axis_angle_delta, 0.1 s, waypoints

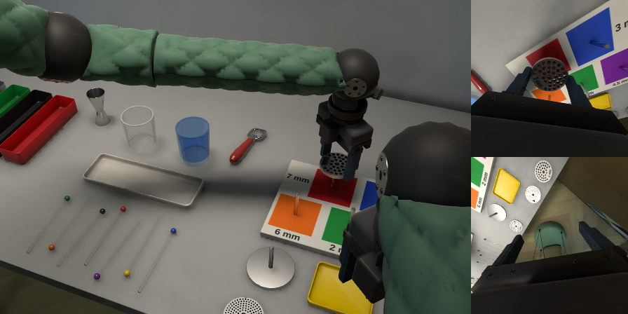R 628 -129 284, 0 0 -100, 0 -100 0, 110. L 867 244 89, 0 0 -100, 0 -100 0, 69. Camera 373 -296 765, 32 66 -68, 89 -45 -1

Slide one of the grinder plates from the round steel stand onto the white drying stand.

right position: 0.0 0.0 0.0; rotation: 0.28 -0.96 -0.05 0.1
left position: 0.0 0.0 -0.7; rotation: -0.94 0.23 -0.27 0.1; gripper: 5.9
